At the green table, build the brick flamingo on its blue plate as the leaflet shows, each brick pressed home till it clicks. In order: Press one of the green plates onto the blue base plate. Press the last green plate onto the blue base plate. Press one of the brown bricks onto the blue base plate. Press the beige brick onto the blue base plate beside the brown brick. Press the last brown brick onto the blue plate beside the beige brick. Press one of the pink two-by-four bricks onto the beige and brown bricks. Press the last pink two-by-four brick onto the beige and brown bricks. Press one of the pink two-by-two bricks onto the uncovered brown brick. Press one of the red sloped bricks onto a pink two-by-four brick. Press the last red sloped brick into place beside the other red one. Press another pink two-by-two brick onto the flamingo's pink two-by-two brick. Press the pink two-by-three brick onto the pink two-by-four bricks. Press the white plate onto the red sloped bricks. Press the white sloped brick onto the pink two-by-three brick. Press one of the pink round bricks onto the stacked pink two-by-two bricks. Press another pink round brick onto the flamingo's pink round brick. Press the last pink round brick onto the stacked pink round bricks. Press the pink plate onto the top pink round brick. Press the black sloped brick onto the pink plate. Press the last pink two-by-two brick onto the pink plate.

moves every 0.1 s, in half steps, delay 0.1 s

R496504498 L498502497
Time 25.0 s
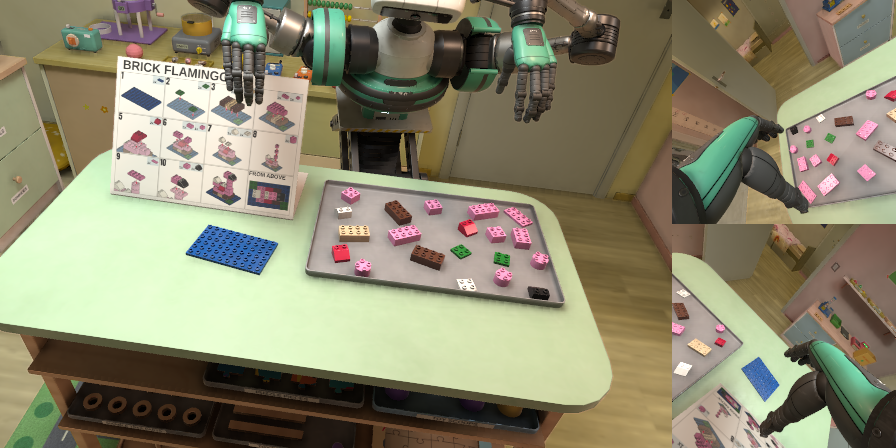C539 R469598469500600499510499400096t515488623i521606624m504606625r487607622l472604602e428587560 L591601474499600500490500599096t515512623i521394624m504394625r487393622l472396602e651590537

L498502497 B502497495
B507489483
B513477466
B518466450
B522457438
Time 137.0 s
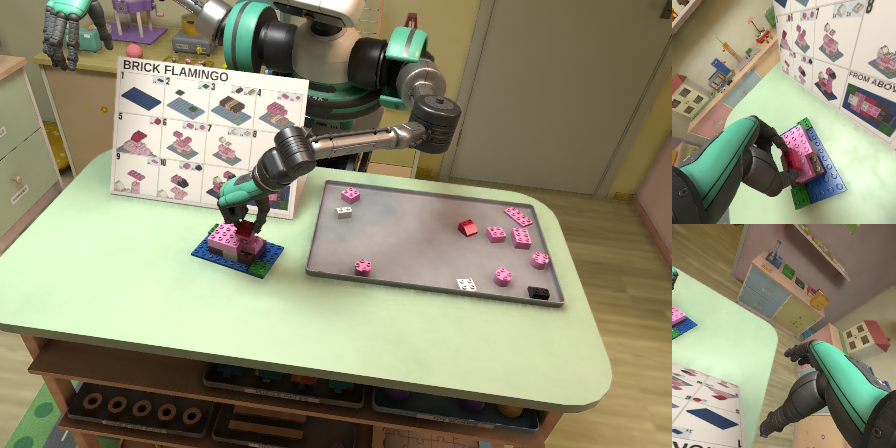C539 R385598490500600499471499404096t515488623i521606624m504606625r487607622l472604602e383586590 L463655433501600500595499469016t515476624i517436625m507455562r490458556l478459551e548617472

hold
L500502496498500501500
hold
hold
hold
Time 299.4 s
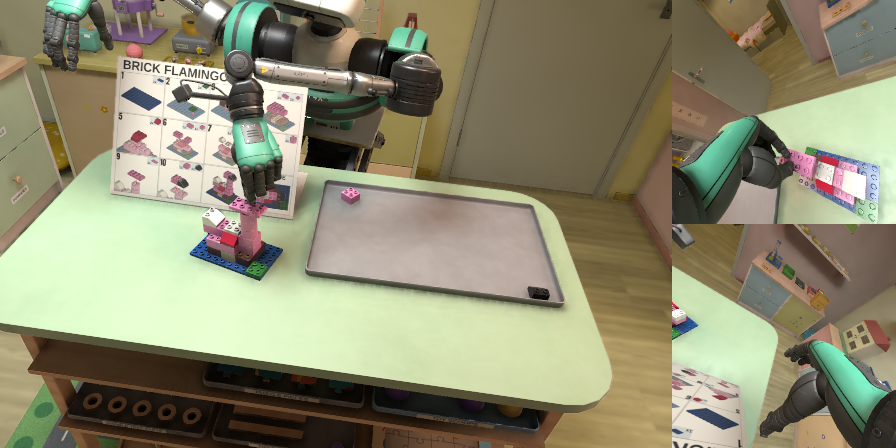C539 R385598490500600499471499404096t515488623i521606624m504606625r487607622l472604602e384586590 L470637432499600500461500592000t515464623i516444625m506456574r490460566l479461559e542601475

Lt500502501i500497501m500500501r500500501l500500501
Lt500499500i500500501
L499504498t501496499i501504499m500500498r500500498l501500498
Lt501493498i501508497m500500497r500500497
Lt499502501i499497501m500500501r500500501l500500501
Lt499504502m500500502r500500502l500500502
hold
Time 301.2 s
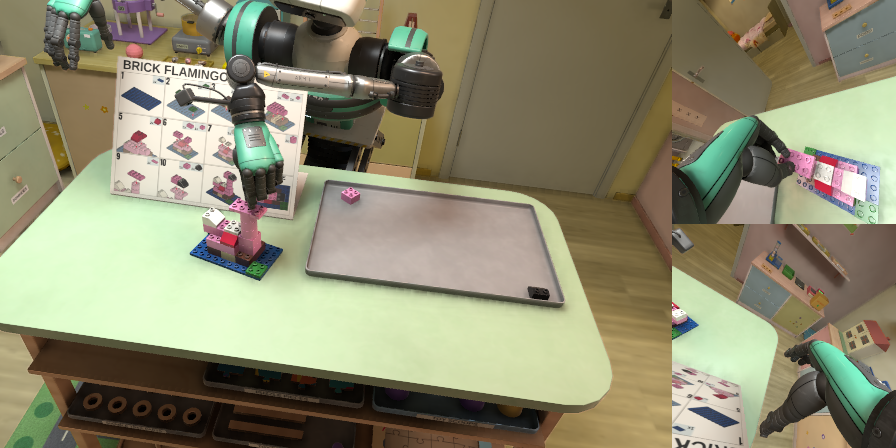C539 R385598491500600499471499404096t515488623i521606624m504606625r487607622l472604602e384586590 L470639432498600498461501592000t515465625i516442626m506456574r490460566l479461560e543602474

hold
L498514497
L498498497
L498496497502500496500t501499500
L499496498
Lt500500499
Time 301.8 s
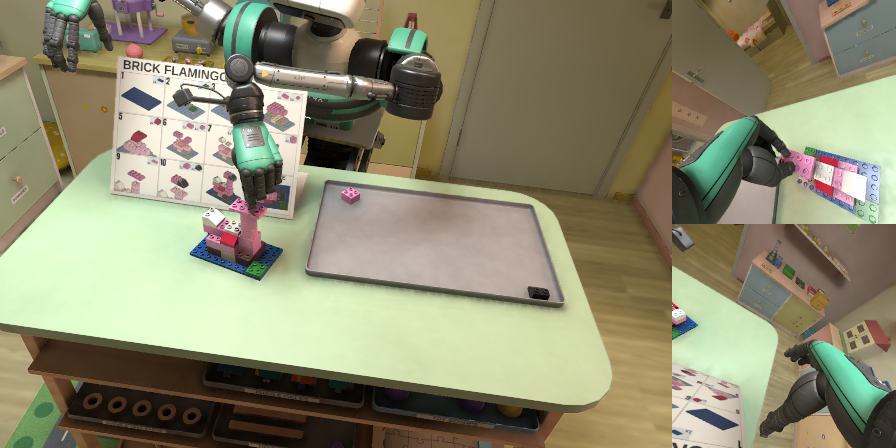C539 R385599490500600499471499404096t515488623i521606624m504606625r487607622l472604602e384586590 L470638432500600500461500592000t515464625i516442626m506456574r490460566l479461560e542602475

hold
Lt500501500
hold
L507496496t500506501i499494500
L519484496500498500500t500511500i499488500
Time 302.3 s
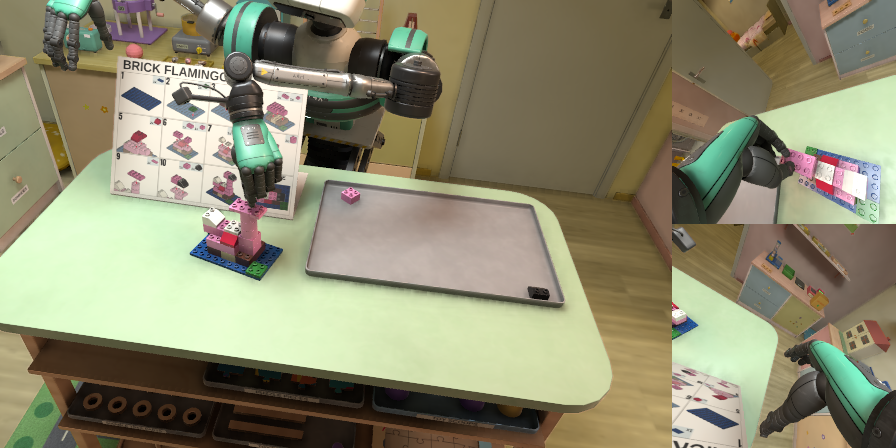C539 R385598491500600499471499404096t515488623i521606624m504606625r487607622l472604602e384586590 L470638432500600500461500592001t515465624i516442626m506456574r490460566l479461560e542601475

L549478492500496500500t499516500i499484500e546474503
L588488487500492500500t500513500i500487500e583464506
L620500481500488500500e606480506
L630508480500486500500e613496509
L632516479502484499500e609510514
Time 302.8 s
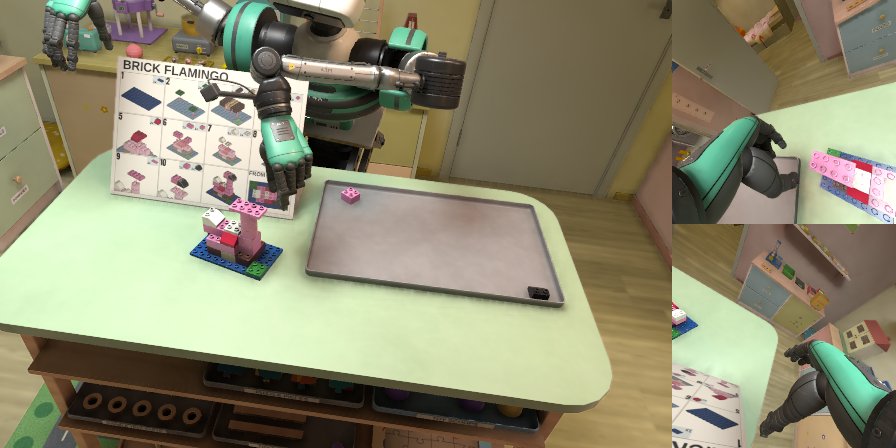C539 R385598491500600499471499404096t515488623i521606624m504606625r487607622l472604602e384586590 L490634430500600499455501589027t515482625i515424626m506456574r490460566l479461560e563597476

L630524480502482499500e603514519
L627530482502480499500e597518525
L625538483500480500500e590522529
L625544483500478500500e582526532
L624550481502476499500e578526537
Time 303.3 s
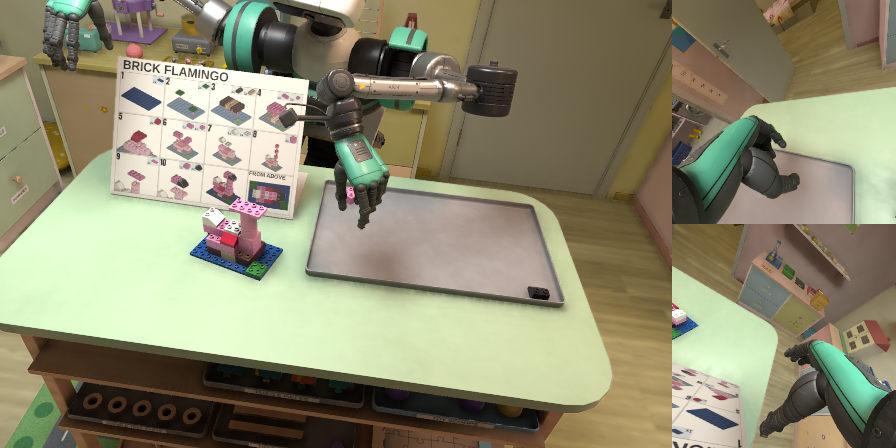C539 R385598491500600499471499404096t515488623i521606624m504606625r487607622l472604602e384586590 L523641425499600499441500581028t515483625i515423626m506456574r490460566l479461560e587603482

L624552481501474497500
L622552482501472497500
L622552482502470499500
L622550482500470500500
L624544481500468500500
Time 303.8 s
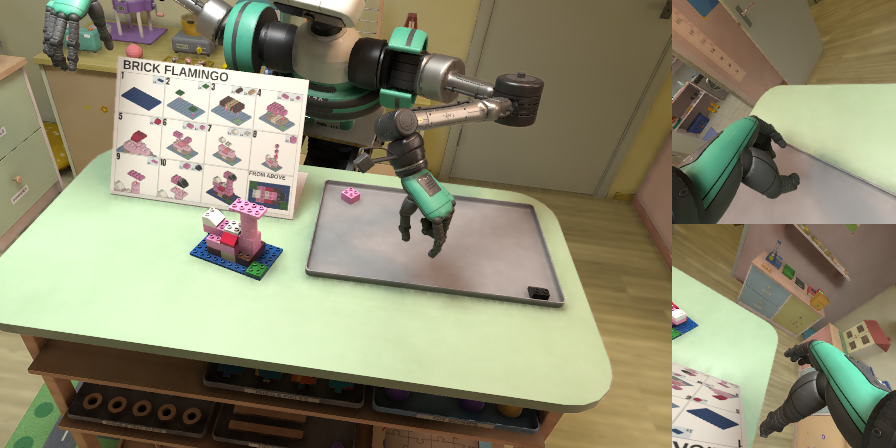C539 R385598490500600499471499404096t515488623i521606624m504606625r487607622l472604602e384586590 L555653421500600500423499564028t515483625i515423626m506456574r490460566l479461560e603611492

L627540482499464498500e539514537
L629530481499462498500e527506528
L629522481500460500500
L629512481500458500500
L630510482501456497500
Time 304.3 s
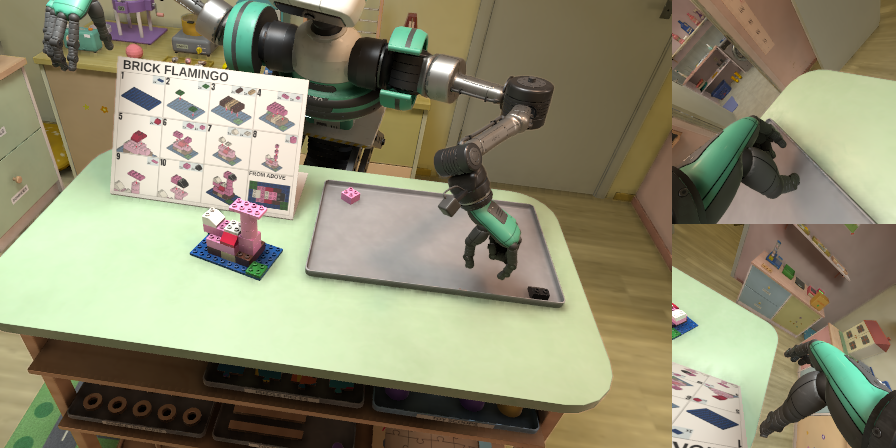C539 R385598490500600499471499404096t515488623i521606624m504606625r487607622l472604602e384586590 L589661417499600500407499536028t515483625i515423626m506456574r490460566l479461560e610614499

L611510482501460497500
L585520486499468498500
L550522491499480498500
L522514494
hold
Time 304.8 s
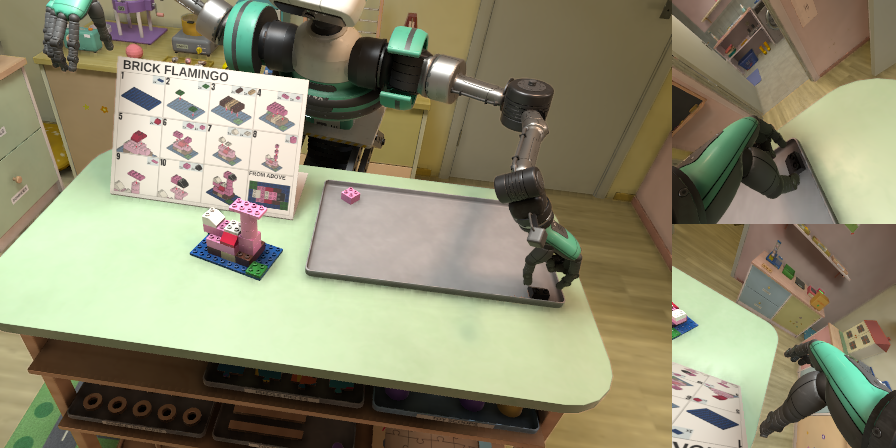C539 R385598490500600499471499404096t515488623i521606624m504606625r487607622l472604602e384586590 L611664414500600500400500509028t515483625i515423626m506456574r490460566l479461560e609616498

hold
L497504499500500500500
hold
hold
hold
L496504500t500502500i500498500
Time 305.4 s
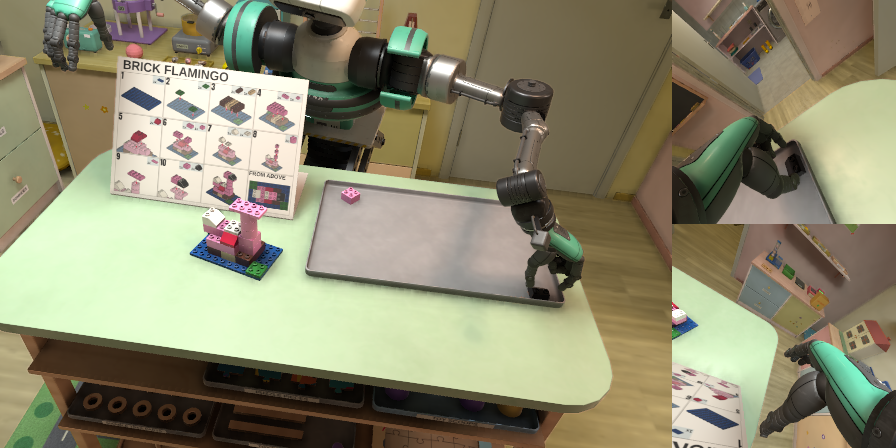C539 R385598490500600499471499404096t515488623i521606624m504606625r487607622l472604602e384586590 L611664414500600500400500508028t515483625i515423626m506456574r490460566l479461560e609616498

L493510504
L495520503
L497528499
L499528498
L499522498
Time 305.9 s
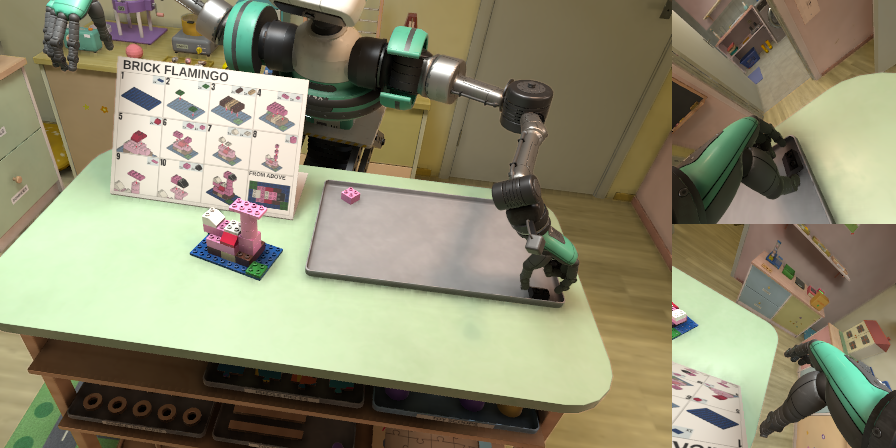C539 R385598490500600499471499404096t515488623i521606624m504606625r487607622l472604602e384586590 L610668415500600500400500508031t515484625i515422626m506456574r490460566l479461560e610617498

hold
L501506497
hold
hold
L499504498t500496500i500503500
Lt500494500i500505500
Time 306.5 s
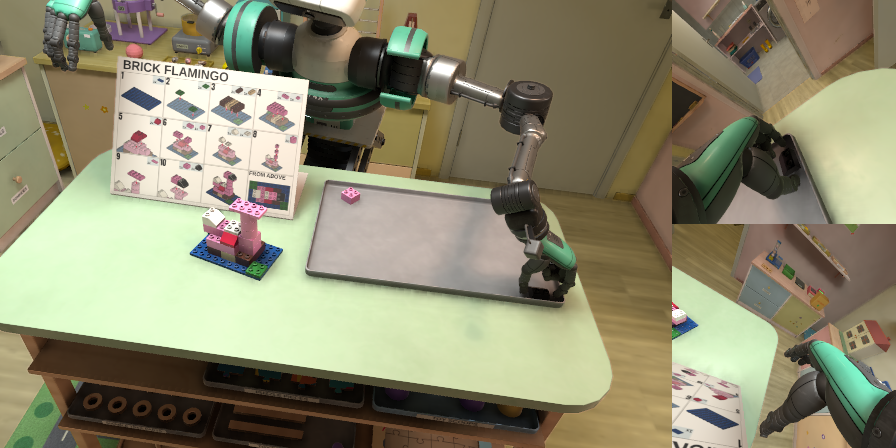C539 R385598490500600499471499404096t515488623i521606624m504606625r487607622l472604602e384586590 L610670415500600500400500508031t515484625i515422626m506456574r490460566l479461560e610617498

L499506498i500505500
Lt500495500i500506500
Lt500495500i500506500
Li500506500
L499502498t500495500i500506500
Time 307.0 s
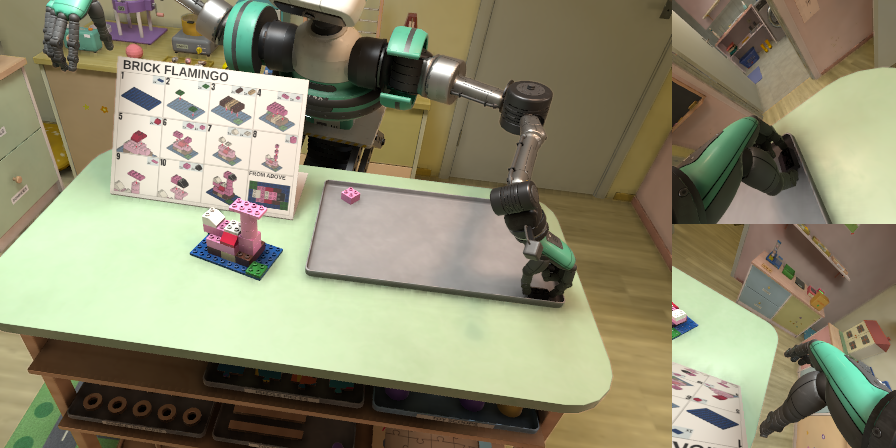C539 R385598490500600499471499404096t515488623i521606624m504606625r487607622l472604602e384586590 L610670415500600500400500508018t515476625i515430626m506456574r490460566l479461560e610617498

Lt500499499i500502499
Lt501487496i502513496m500500499r500500499l500500499
Lt502475492i503524492m500500497r500500497l500500497
Lt503467488i505531488
Lm500500497r500500497l501500497
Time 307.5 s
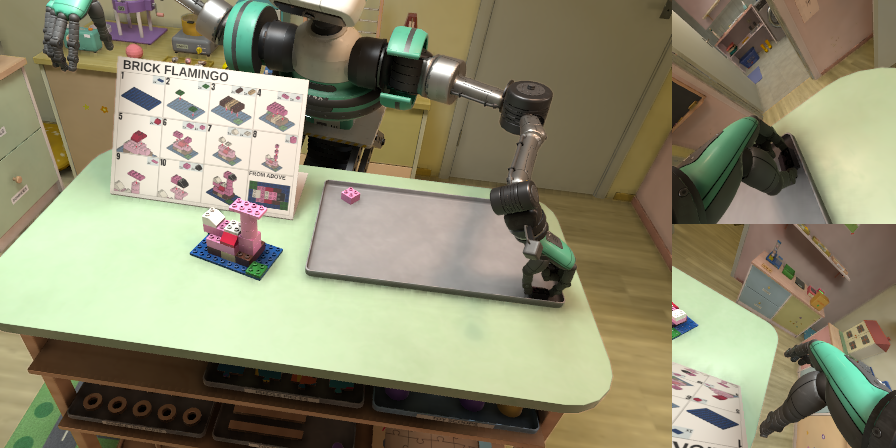C539 R385598490500600499471499404096t515488623i521606624m504606625r487607622l472604602e384586590 L610670415500600500400500509015t515474624i515434625m507456572r490460564l479461558e610617498

L501498497m500500497r500500497
L501478497m500500497r500500497l501499498
L492456498500504500500i506530487m500500497r500500497l500499498e505482504
L453452503500518500500
L410464510500534500500m500500497r500499497l500500498
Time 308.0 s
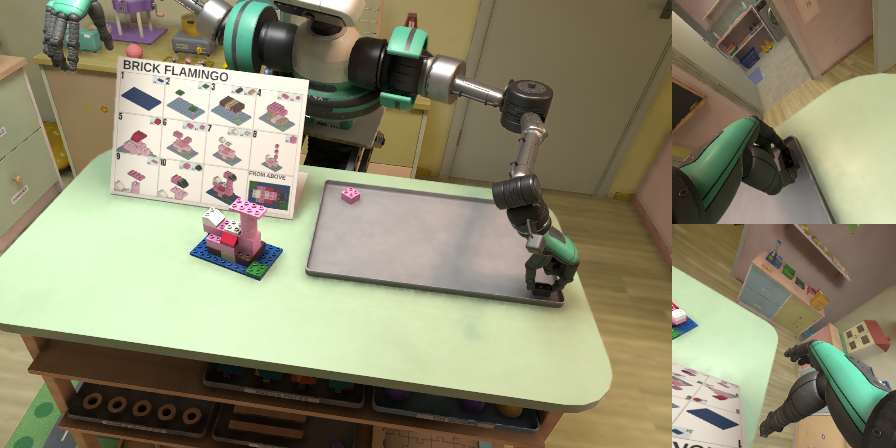C539 R385598490500600499471499404096t515488623i521606624m504606625r487607622l472604602e384587590 L609664415500600500401500511014t515474624i515434625m507456568r490460560l479460554e610615499

L382480513500546500500
L371492515500550500500m500500497l500499498
L367492515503552501500r499499499e493488492
L366486514503552501500e483484484
L367476513501550502500m500499499r499499499l500499499e481482481
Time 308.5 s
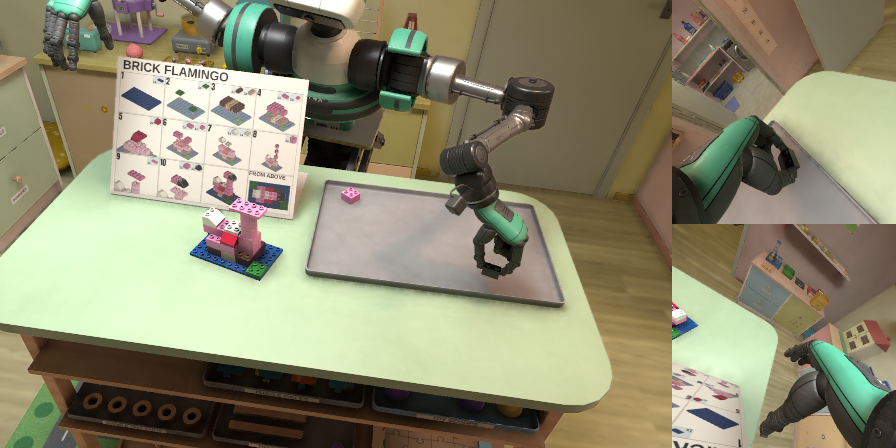C539 R385598490500600499471499404096t515488623i521606624m504606625r487607622l472604602e384586590 L578658419500600500413500550014t515474624i515434625m507456564r490458557l478459552e608613497

L370468513501550502500e478480478
L375464513501550502500e474480476
L373456511500550500500e467476473
L375456513500548500500e461474470
L375454513501548502500e456470470
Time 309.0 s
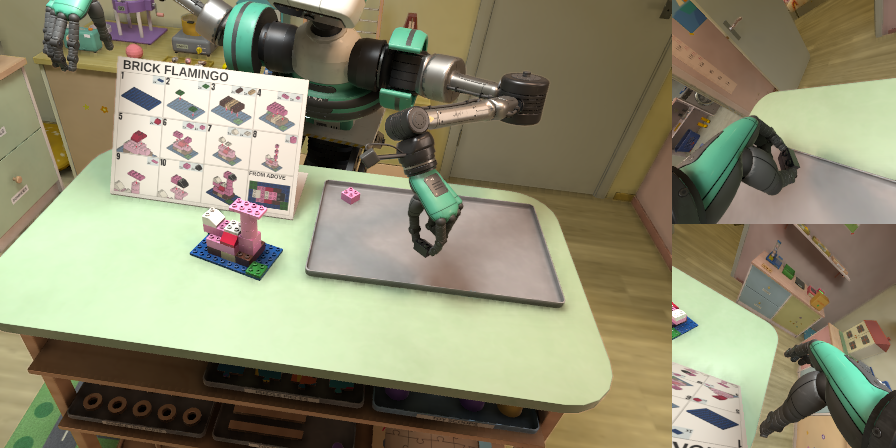C539 R385598490500600499471499404096t515488623i521606624m504606625r487607622l472604602e384586590 L545648423501600500444501583015t515474624i515434625m507455563r490458556l478458551e600607489

L375456513501548502500
L375458513501548502500
L375464513501550502500
L373470514501550502500e440474471
L370478513500550500500e434476477
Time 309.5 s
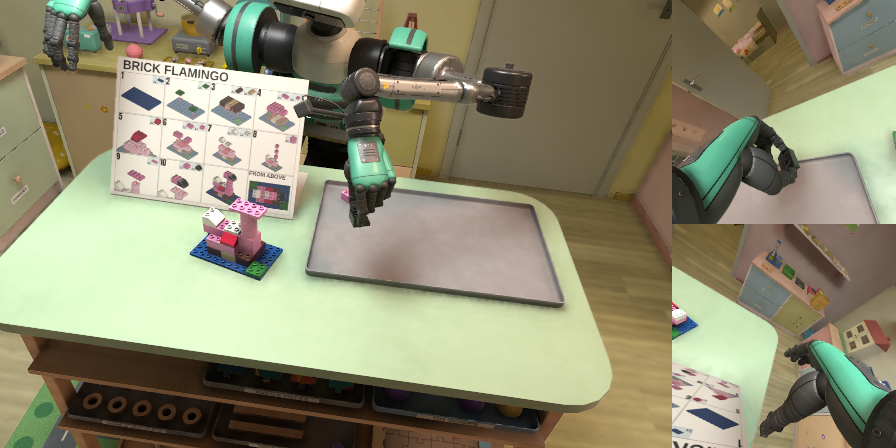C539 R385598490500600499471499404096t515488623i521606624m504606625r487607622l472604602e384586590 L512637426500600500484500599015t515474624i515434625m507455563r490458556l478458551e585601481

L368486514500552500500e429484475
L368496514501552502500e427494476
L373504511501548502500e430496481
L396514509499540503500e442502486
L424518506499530503500e457502491
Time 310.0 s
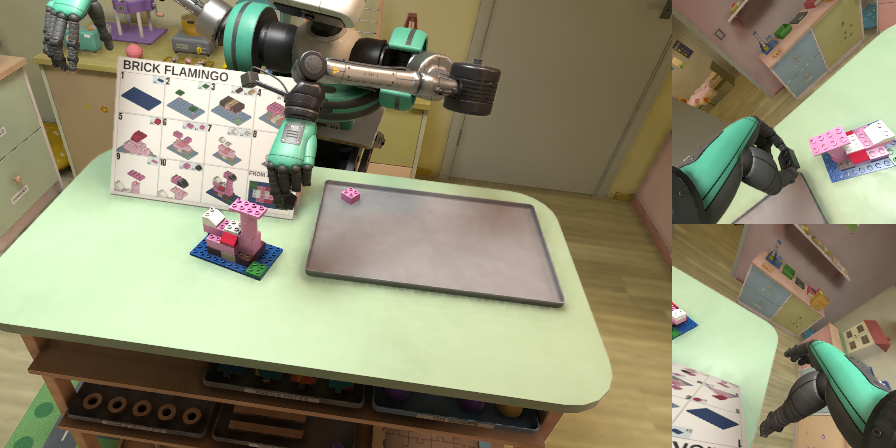C539 R385598490500600499471499404096t515488623i521606624m504606625r487607622l472604602e384586590 L479634430501600500528499596015t515474624i515434625m507455563r490458556l478458551e566599476

L462516502499516503500e481504495
L487508498
hold
hold
hold
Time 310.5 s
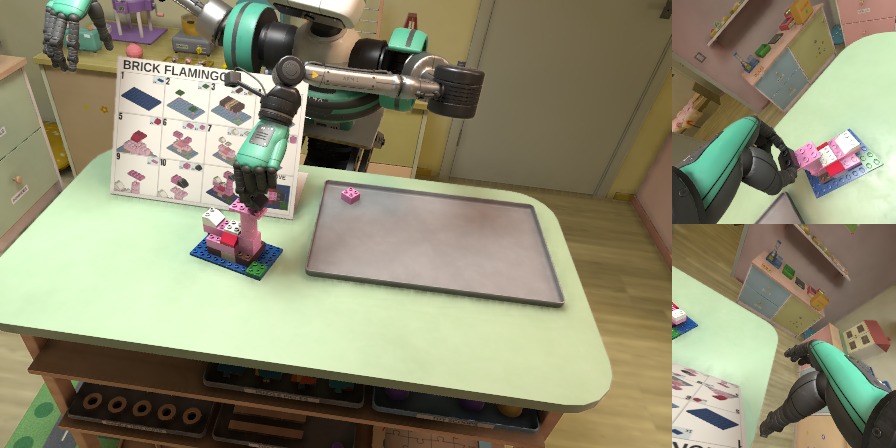C539 R385598490500600499471499404096t515488623i521606624m504606625r487607622l472604602e384586590 L472635431500600500538500593015t515474624i515434625m507455563r490458556l478458551e563600475

hold
L495506496
L493508497500502500500
L495510496
L498512497
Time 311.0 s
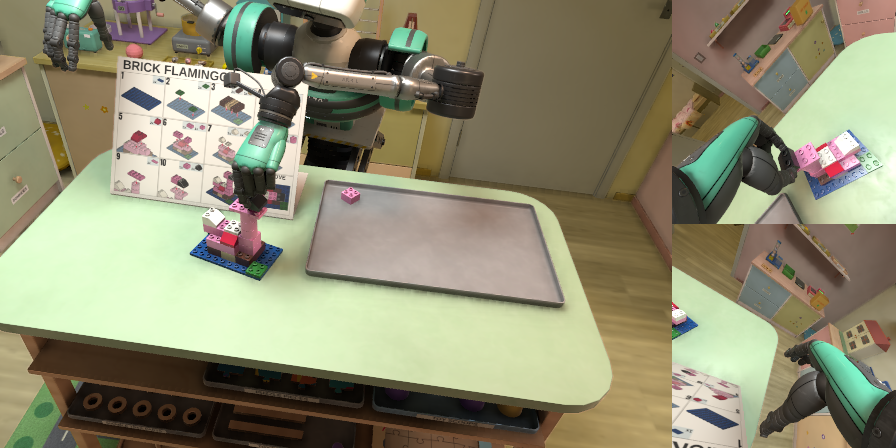C539 R385598490500600499471499404096t515488623i521606624m504606625r487607622l472604602e384586590 L471636431500600499539501592015t515474624i515434625m507455563r490458556l478458551e563601475

L501514497
L499514498
L499510498
hold
L499508498502500499500
Lt502468488r500499500
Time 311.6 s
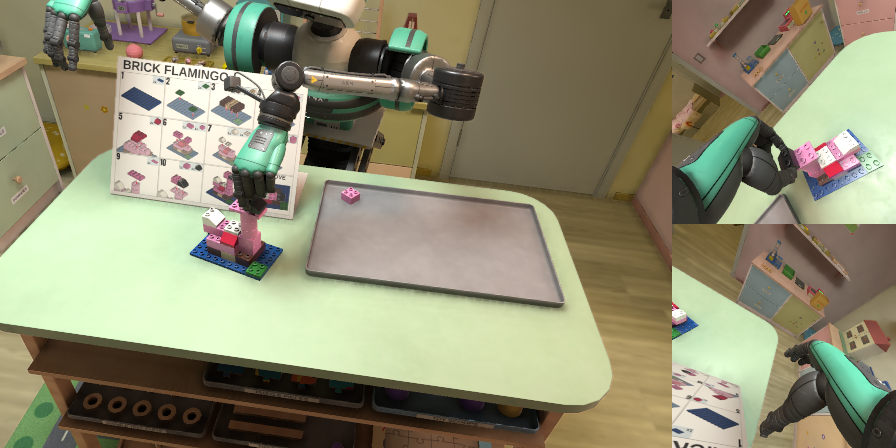C539 R385598491500600499471499404096t515488623i521606624m504606625r487607622l472604602e384586590 L471638431500600499538501592015t515474624i515434625m507455563r490458556l478458551e563601475

hold
hold
L499514498
L499522498
L501526497
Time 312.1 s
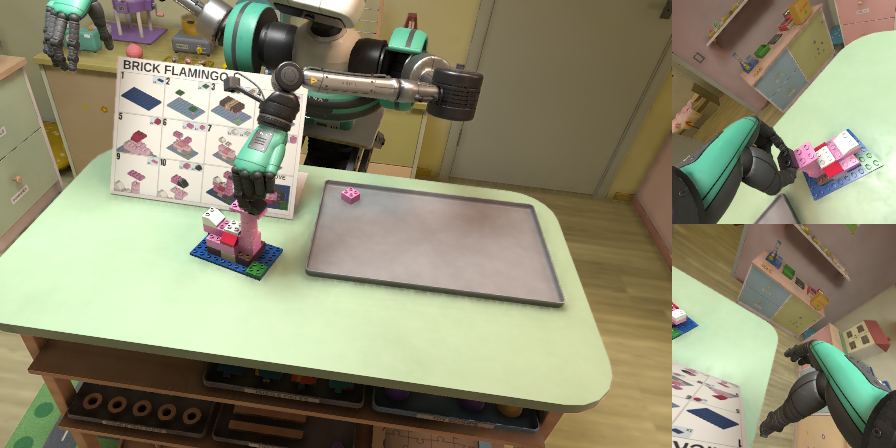C539 R385598491500600499471499404096t515488623i521606624m504606625r487607622l472604602e384586590 L471638431500600499538501592015t514474624i515434625m507455563r490457556l478458551e563602474

L501530497
hold
hold
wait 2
L499514498t503476492i504524492
L499502498t501492498i501508498
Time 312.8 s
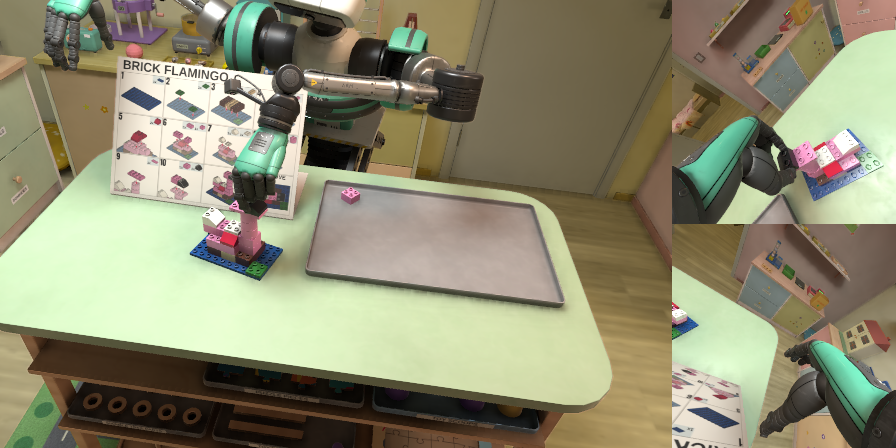C539 R385598491500600499471499404096t515488623i521606624m504606625r487607622l472604602e384586590 L471639431499600499538501592014t514473624i515434625m507455563r490457556l478458551e563602474

L499502498t500501500i500499500
L499502498t500501500i500499500
Lt500501500i500498500
L501500497t500501500i500498500
L499482498t500506500i500495500m500501502r500501501l500501501
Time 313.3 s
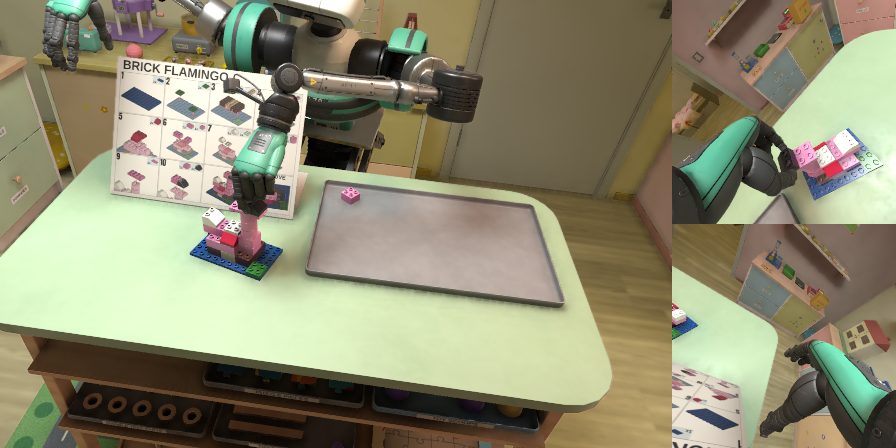C539 R385598490500600499471499404096t515488623i521606624m504606625r487607622l472604602e384586590 L471639431500600500538500592019t514476624i515431625m507455563r490457556l478458551e563602474

L504462500500504500500t500510500i500490500m500501505r500500503l500500503
L526456508500520500500t501512500i501487500m500502507r500501504l500501504
L553466517500540500500i501491500m500501507l501502506e573494517
L572484526500556500500i500496500m499500505r500503504
L579504534502564499500m499499503r500502504l500500502
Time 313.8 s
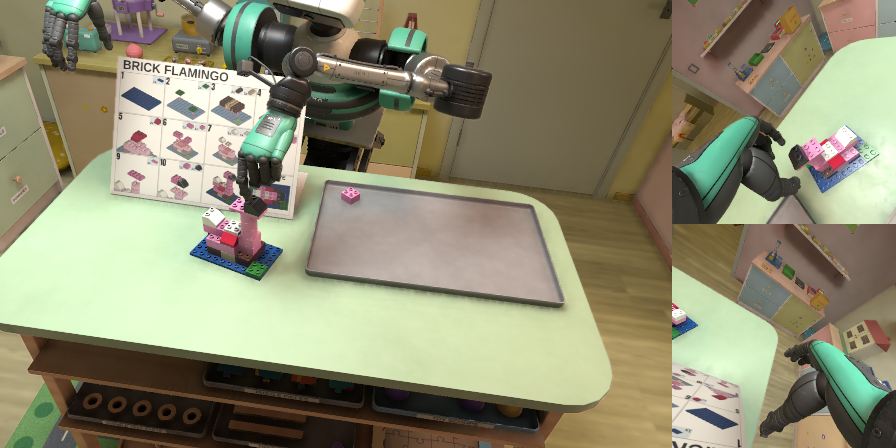C539 R385598490500600499471499404096t515488623i521606624m504606625r487607622l472604602e384586590 L478630434500600499555501583037t515489624i515417625m507457571r490458561l478460557e574601477

L578528539502566499500m500500502l500500502
L572544545503566501500r500500502
L568562550503568501500m500500501r500500502
L564574552502568499500e572542541
L560582557502568499500l501501501e560536541
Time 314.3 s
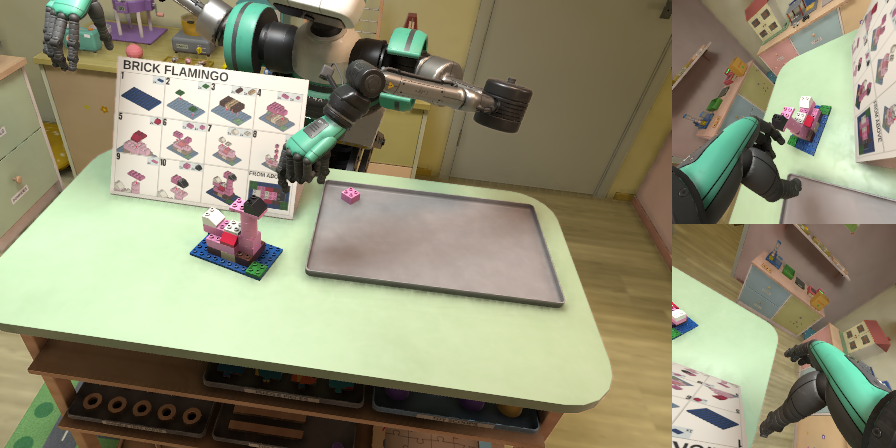C539 R385598490500600499471499404096t515488623i521606624m504606625r487607622l472604602e384586590 L497639446500600499592501539039t515490624i515417625m506457574r490460565l478460559e596613486

L555582560502568499500
L551580565503568498500
L547574570504566500500
L542558573503566501500
L537544576502566499500
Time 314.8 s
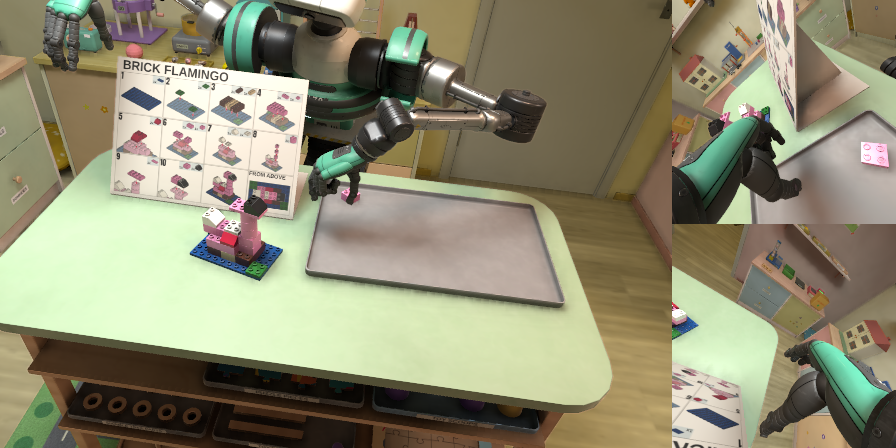C539 R385598490500600499471499404096t515488623i521606624m504606625r487607622l472604602e384586590 L510657462500600499598500482039t515490624i515417625m506457574r490460566l479461560e606621494

L533526578502566499500
L529516578502564499500
L520518565502552499500e506496506
L513524548503538498500
L507518526503520498500
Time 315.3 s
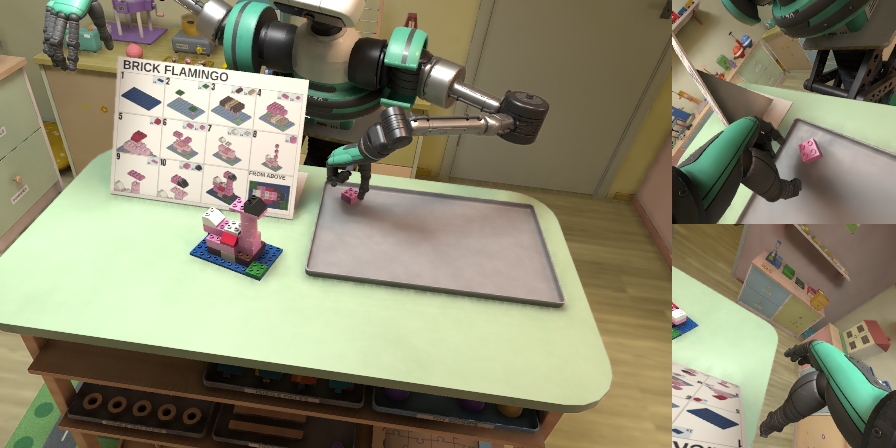C539 R385598491500600499471499404096t515488623i521606624m504606625r487607622l472604602e384586590 L517663481499600499576500435039t515490624i515417625m506457574r490460566l479461560e608622496

L502510508
hold
hold
hold
L500506504t500495500i500505500
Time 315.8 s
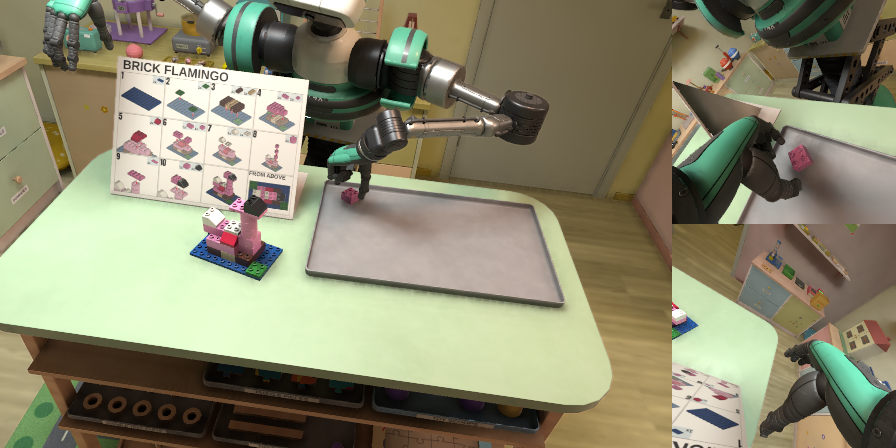C539 R385598490500600499471499404096t515488623i521606624m504606625r487607622l472604602e384586590 L518664483500600500573500431039t515490624i515417625m506457574r490460566l479461560e608622496

L502510508
L502520508t500495500i500505500
L501530502t500496500i500505500
L499530498t500496500i500505500
L499522498t500497500i500505500
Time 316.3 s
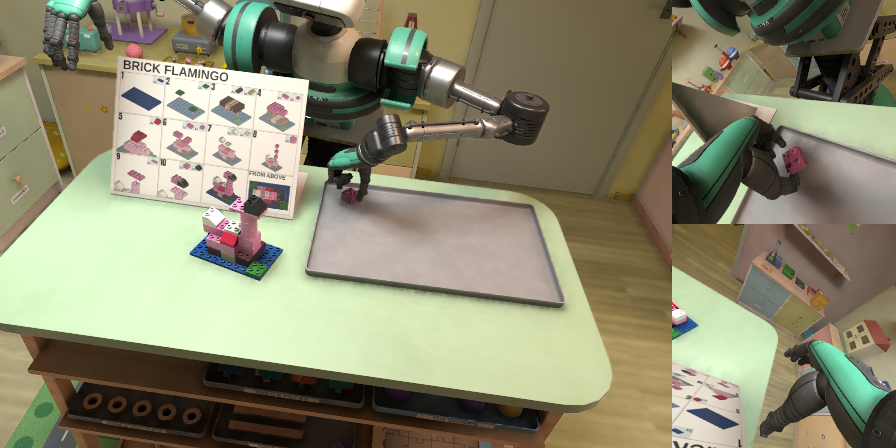C539 R385598490500600499471499404096t515488623i521606624m504606625r487607622l472604602e384586590 L518669485500600500573500431028t515483624i515425625m506457574r490460566l479461560e609623497

Lt500496500i500505500
Lt500496500i500505500
Lt500496500i500505500
Lt500496500i500505500
Lt500496500i500505500
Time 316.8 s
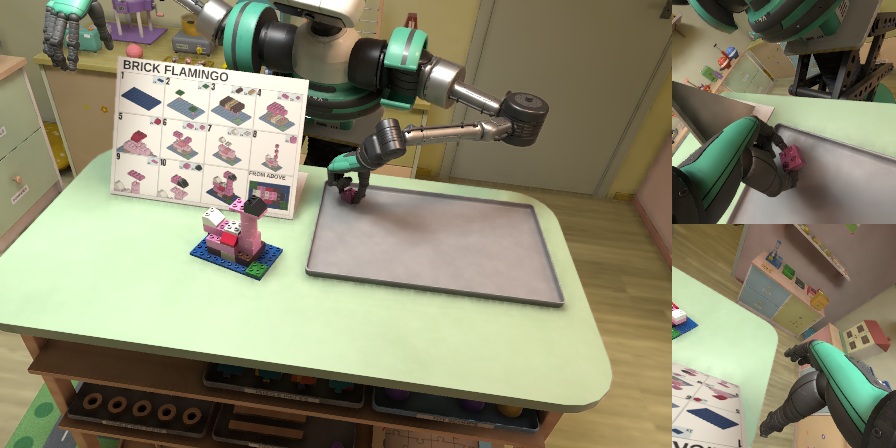C539 R385598490500600499471499404096t515488623i521606624m504606625r487607622l472604602e384586590 L518670485500600500573500431019t515478624i515432625m506457574r490460566l479461560e609624497

Lt500496500i500505500
Lt500495499i500506498r500499500l500500499
Lt501482495i502518494m500500497r500499498l500500498
Lt503471490i505528489r500500497l501500497
Lt503468489i505529488m500500497r500500497
L499500498t503469489i503531487m500500497r500500497l501499497
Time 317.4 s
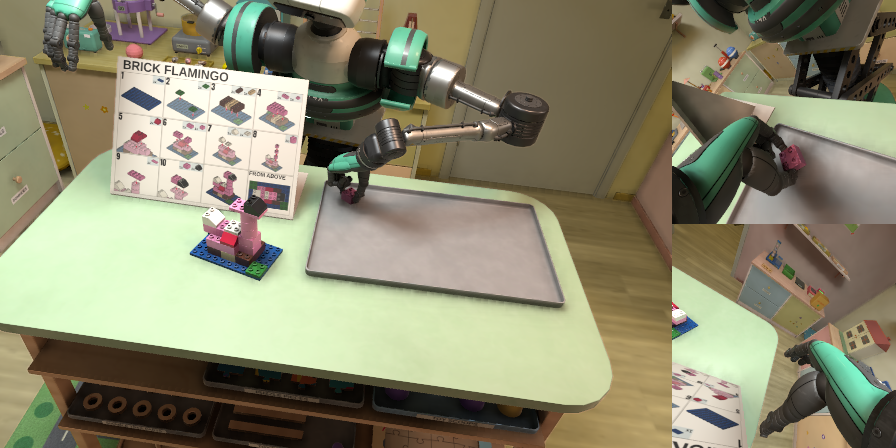C539 R385598490500600499471499404096t515488623i521606624m504606625r487607622l472604602e384586590 L518670485500600500573500431014t514474624i521434626m506457572r490460563l479461558e609624497

L501478497t506470489i499531486m500500497r500500497
L497456490500494500500m500500497r500500497l500500498
L486452462500472500500t508469489i504530487m500500497r500500497l500500498
L473464428500448500500
L463476408500434500500t504468488m500500497r500499498l500499498
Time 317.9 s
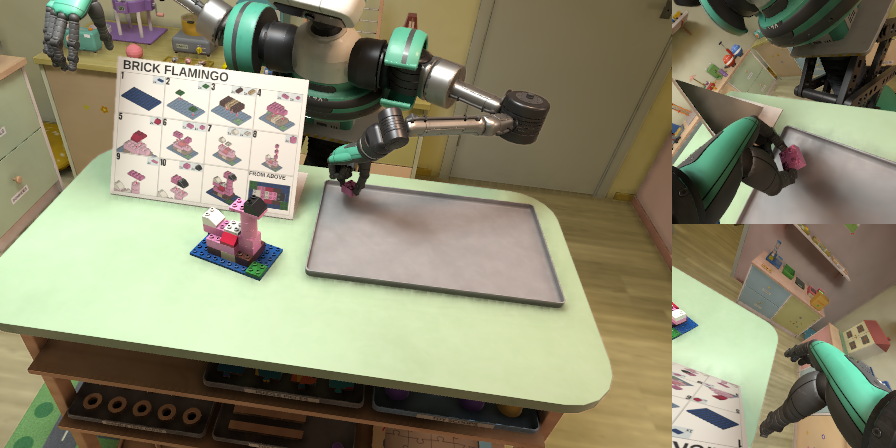C539 R385598491500600499471499404096t515488623i521606624m504606625r487607622l472604602e384586590 L516662480500600500581500441015t517475624i515435625m506456567r490460559l479460554e608622496

L456478405500428500500e485484483
L451464411498426501500
L444446415497426499500t501469488m500499498r500499499l500499499
L438432421498426501500
L435424423498426501500
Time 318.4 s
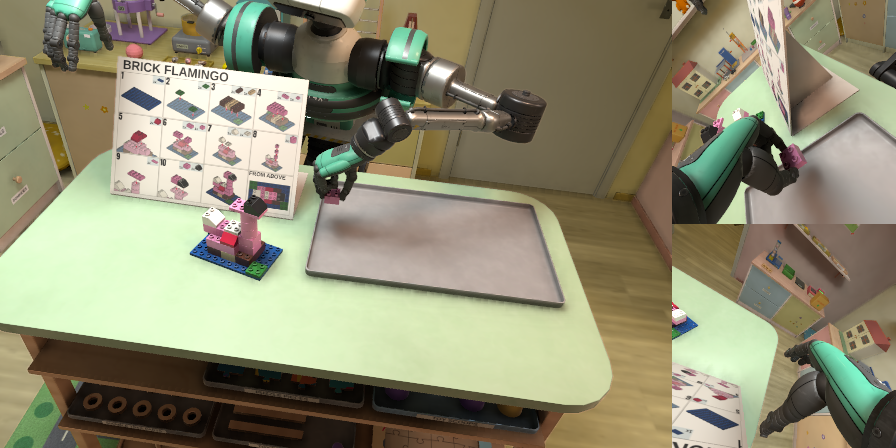C539 R385598490500600499471499404096t515488623i521606624m504606625r487607622l472604602e384586590 L504651457501600501600499500015t517475624i515435625m506456563r490459557l478459552e600617489

L429420429498424501500r499499499l500499499e441448461
L423424434497424499500
L417434440497426499500
L415450444497426499500
L412472451497426499500
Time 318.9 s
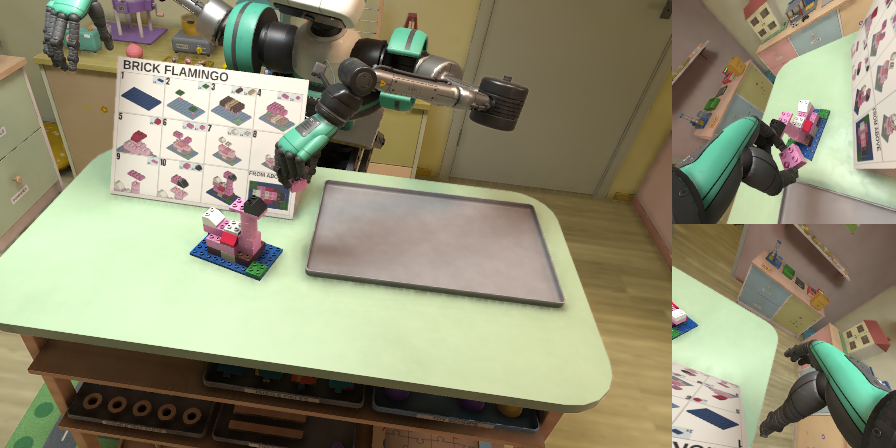C539 R385598490500600499471499404096t515488623i521606624m504606625r487607622l472604602e384586590 L486632441500600501579499561015t517475624i515435625m506455563r490458556l478458551e580604478

L409490457497428499500e387454480
L419508467497440499500e399466488
L439516476496456500500e422476495
L468516486497476499500t501469488r500499499
L489508493
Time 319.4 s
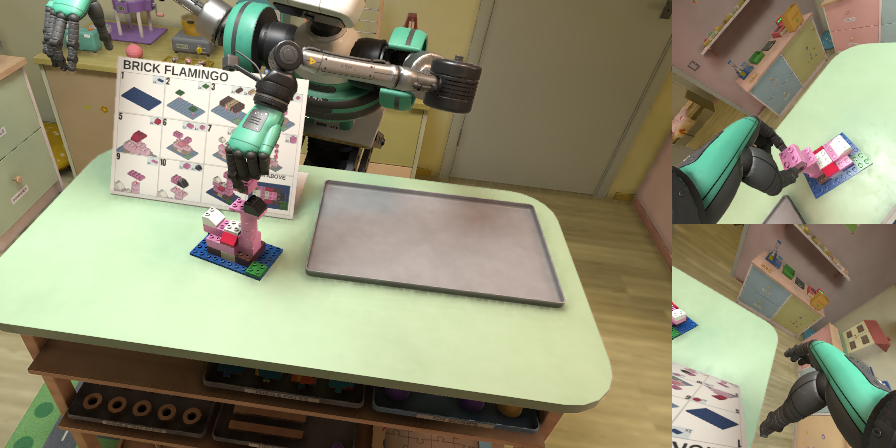C539 R385599490500600499471499404096t515488623i521606624m504606625r487607622l472604602e384587590 L467630433500600500539500592015t517475624i515435625m506455563r490458556l478458551e558598475

L499504498498498501500
hold
hold
hold
hold
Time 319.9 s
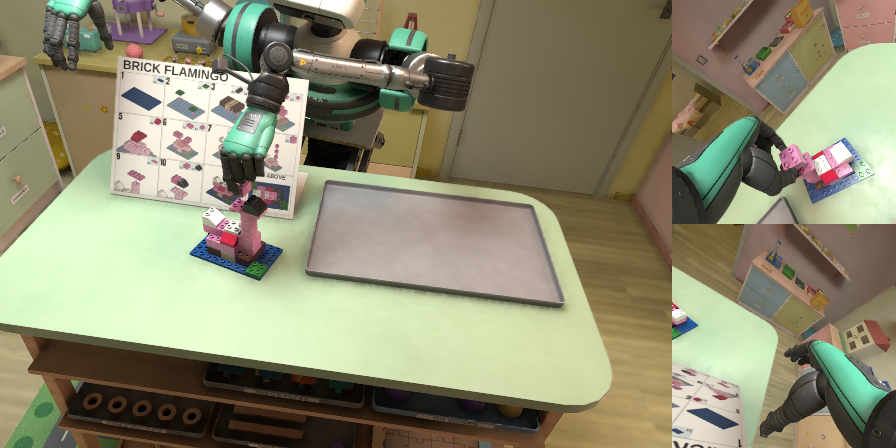C539 R385598490500600499471499404096t515488623i521606624m504606625r487607622l472604602e384586590 L466631432500600499537501593015t516475624i515435625m506455563r490457555l478458551e558597475

hold
L497504499502504499500
L494508501502508499500t501469489
L494516501
L497524499
L501524497
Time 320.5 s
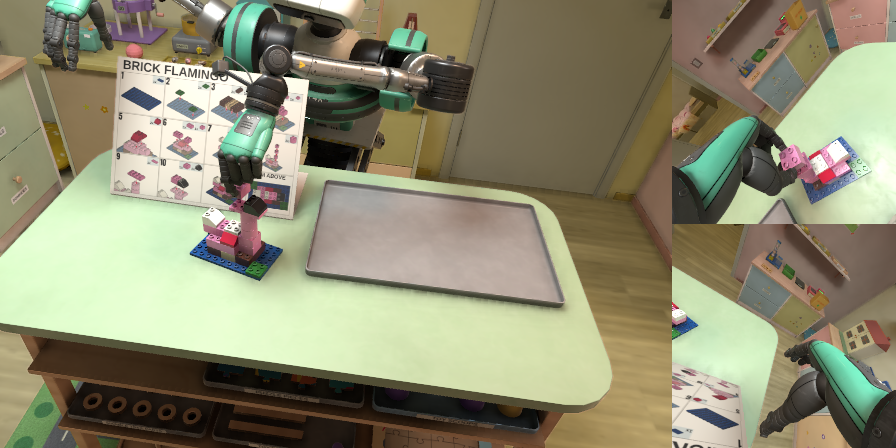C539 R385598490500600499471499404096t515488623i521606624m504606625r487607622l472604602e384586590 L465633433500600500541500591015t515475624i515435625m506455563r490457555l478458551e558599475

L501522497
L503518498
L505516497
L502514496
L501514497
